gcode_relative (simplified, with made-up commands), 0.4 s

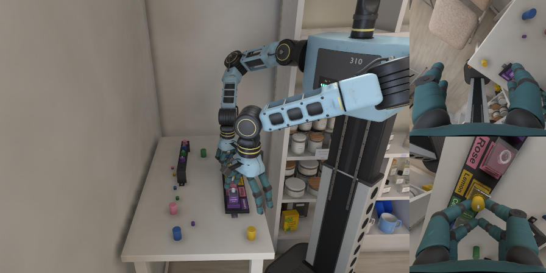R 312 -327 92, 0 0 -100, 99 -13 0, 16, tips 18 -15 130, 19 17 130, -19 6 127, -19 -6 127. L 520 0 242, 0 0 -100, 0 -100 0, 112, tips 19 66 131, 19 -66 131, -19 -66 131, -19 66 131. Base. Camera 958 430 741, -51 -73 -46, -81 59 -4

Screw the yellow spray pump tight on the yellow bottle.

T1 G91 G1 X-5.4 Y2.6 Z-0.3 A0.0 B0.1 C-18.8 S0.0
T1 M100 (thumb) -0.1 13.5 -10.1
T1 M100 (index) 0.0 -17.7 -20.5
T1 M100 (middle) 0.0 -16.1 -16.5
T1 M100 (ring) 0.0 15.2 -16.2
